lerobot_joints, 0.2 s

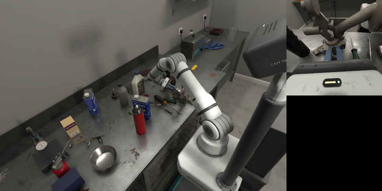R joints 19 54 82 -33 101 -22, 464 -264 65, -86 -26 -44, -27 96 -4, 12. Torso joints 526. Base. Camera -51 585 853, 56 -53 -64, -74 -66 -10
{"j1.pos": 19.0, "j2.pos": 53.5, "j3.pos": 82.3, "j4.pos": -32.5, "j5.pos": 100.8, "j6.pos": -22.2, "grip.pos": 11, "t1.pos": 525.6, "forward.pos": 0.0, "left.pos": 0.0, "turn_left.pos": 0.0}

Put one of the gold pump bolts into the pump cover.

{"j1.pos": 19.0, "j2.pos": 53.5, "j3.pos": 82.5, "j4.pos": -32.5, "j5.pos": 100.8, "j6.pos": -22.2, "grip.pos": 23, "t1.pos": 525.6, "forward.pos": 0.1, "left.pos": 0.0, "turn_left.pos": 0.0}
